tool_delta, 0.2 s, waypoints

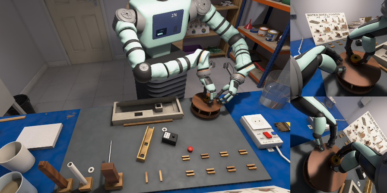R 275 548 591, 0 100 0, 26 0 -97, 28, tips 13 19 104, 18 60 105, 3 60 105. L 329 554 588, -67 74 -1, 6 6 100, 16, tips 13 -25 105, 18 -54 106, 3 -54 105. Base. Camera 650, -5 66 75, 100 7 0

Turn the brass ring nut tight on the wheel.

R500500501500500485501t500499500i500501500m499501500 L497501503499500499501t500500499i500500499m499498502 B500500500
